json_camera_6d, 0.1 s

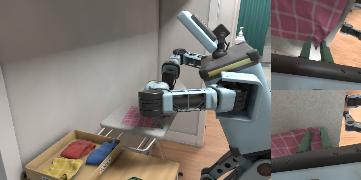R 193 124 1398, -3 94 33, 96 11 -25, 24. L 129 197 1188, -2 94 34, 97 11 -24, 24. Base. Camera 1466, -1 -95 -33
{"right": {"position": [0.193, 0.124, 1.398], "rotation": [0.272, -0.313, 0.910, 0.962, 0.115, -0.248], "gripper": 0.024}, "left": {"position": [0.129, 0.197, 1.188], "rotation": [0.258, -0.327, 0.909, 0.966, 0.106, -0.236], "gripper": 0.024}, "base": [0.000, 0.000, 0.000]}

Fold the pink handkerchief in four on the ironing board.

{"right": {"position": [0.190, 0.126, 1.400], "rotation": [0.272, -0.312, 0.910, 0.962, 0.120, -0.246], "gripper": 0.018}, "left": {"position": [0.125, 0.199, 1.189], "rotation": [0.258, -0.325, 0.910, 0.966, 0.114, -0.233], "gripper": 0.018}, "base": [0.000, 0.000, 0.000]}
